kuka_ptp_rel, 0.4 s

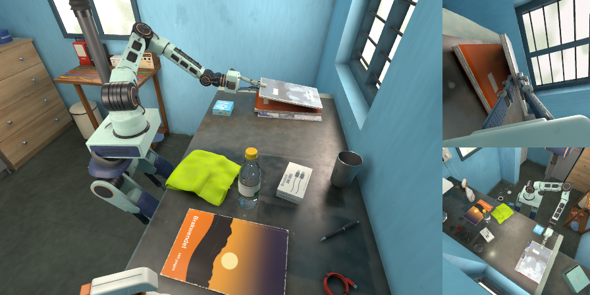R joints -95 67 -59 112 79 -29 -93, 595 312 96, 98 -12 -13, 13 -2 99, 10. Torso joints 312. Base. Camera 473 -772 614, -7 76 -64, 100 6 -3

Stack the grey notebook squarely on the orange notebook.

PTP_REL {A1 0.45, A2 1.73, A3 0.37, A4 -1.34, A5 1.36, A6 1.54, A7 -0.30}
GRIP(20.4)
